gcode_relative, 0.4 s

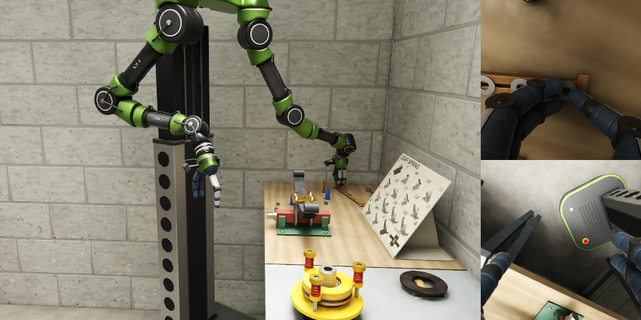R 193 -233 1018, -1 1 -100, -94 35 1, 103, tips 0 -61 145, 12 59 147, -12 59 147. L 319 664 868, 0 0 -100, -71 71 0, 4, tips 0 16 144, 12 -6 146, -12 -4 146. Base. Camera 976 -1180 1435, -55 80 -23, 82 57 1

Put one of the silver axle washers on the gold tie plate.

T1 G91 G1 X0.3 Y0.9 Z0.1 A0.0 B0.0 C0.0 S103.1
T2 G91 G1 X9.6 Y-48.8 Z49.6 A-0.1 B0.1 C-11.5 S0.0
